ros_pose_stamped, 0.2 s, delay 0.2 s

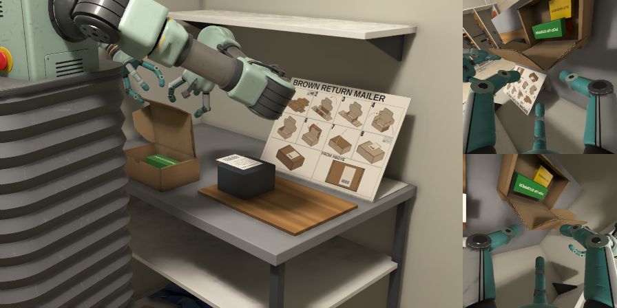R 517 -70 243, 32 58 -75, 21 73 65, 74, tips 0 -45 146, 39 23 147, -39 23 147. L 589 131 241, 0 -73 -68, -5 68 -73, 74, tips 0 45 147, 38 -22 146, -39 -22 146. Base. Camera -742 -944 592, 82 48 -31, 51 -86 1
right_pose: {position: {x: 0.5173, y: -0.0698, z: 0.2434}, orientation: {x: 0.157, y: 0.922, z: 0.332, w: 0.119}}
right_gripper: {position: 0.0740}
right_thumb: {thumb_x: 0.0000, thumb_y: -0.0451, thumb_z: 0.1465}
right_index: {index_x: 0.0389, index_y: 0.0228, index_z: 0.1469}
right_middle: {middle_x: -0.0386, middle_y: 0.0226, middle_z: 0.1470}
left_pose: {position: {x: 0.5891, y: 0.1306, z: 0.2407}, orientation: {x: 0.021, y: -0.917, z: 0.399, w: 0.009}}
left_gripper: {position: 0.0735}
left_thumb: {thumb_x: 0.0000, thumb_y: 0.0449, thumb_z: 0.1466}
left_index: {index_x: 0.0385, index_y: -0.0221, index_z: 0.1464}
left_middle: {middle_x: -0.0391, middle_y: -0.0223, middle_z: 0.1463}
base: {forward: 0.0000, left: 0.0000, turn_left: 0.000}

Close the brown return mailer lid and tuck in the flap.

right_pose: {position: {x: 0.5293, y: -0.0861, z: 0.2409}, orientation: {x: 0.261, y: 0.878, z: 0.390, w: 0.097}}
right_gripper: {position: 0.0741}
right_thumb: {thumb_x: 0.0000, thumb_y: -0.0452, thumb_z: 0.1464}
right_index: {index_x: 0.0383, index_y: 0.0224, index_z: 0.1469}
right_middle: {middle_x: -0.0383, middle_y: 0.0221, middle_z: 0.1471}
left_pose: {position: {x: 0.5891, y: 0.1311, z: 0.2411}, orientation: {x: 0.021, y: -0.917, z: 0.399, w: 0.010}}
left_gripper: {position: 0.0739}
left_thumb: {thumb_x: 0.0000, thumb_y: 0.0451, thumb_z: 0.1466}
left_index: {index_x: 0.0384, index_y: -0.0221, index_z: 0.1463}
left_middle: {middle_x: -0.0394, middle_y: -0.0226, middle_z: 0.1463}
base: {forward: 0.0001, left: 0.0000, turn_left: 0.000}
